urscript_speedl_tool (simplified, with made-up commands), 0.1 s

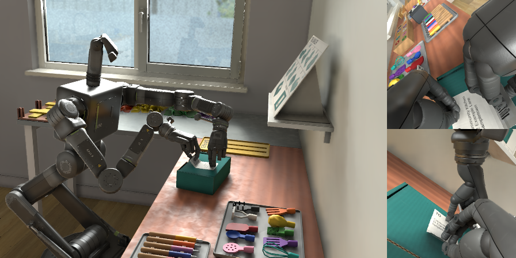R 31 630 1586, 39 91 -14, 85 -41 -32, 0, tips 14 38 124, 23 51 125, 6 51 125, -10 43 56, -22 42 51. L 105 642 1550, 0 100 -1, 19 1 98, 0, tips 14 -43 123, 19 -50 125, 5 -47 123, -10 -43 56, -22 -42 51. Base. Camera 731, 1 30 95, 100 -4 0

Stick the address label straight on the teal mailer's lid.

right: speedl(in_tool([-0.004, -0.005, 0.004, 0.57, 0.01, 0.00]), a=5)
right: rq_move(250)
right: set_thumb([0.004, -0.023, 0.003])
right: set_index([0.000, 0.000, 0.000])
right: set_middle([-0.001, 0.014, 0.006])
right: set_ring([0.000, 0.000, 0.000])
right: set_little([0.000, 0.000, 0.000])
left: speedl(in_tool([0.000, 0.000, 0.000, 0.00, 0.00, 0.00]), a=5)
left: rq_move(255)
left: set_thumb([0.000, 0.000, 0.000])
left: set_index([0.000, 0.000, 0.000])
left: set_middle([0.000, 0.000, 0.000])
left: set_ring([0.000, 0.000, 0.000])
left: set_little([0.000, 0.000, 0.000])
set_base([0.000, 0.000, 0.00])
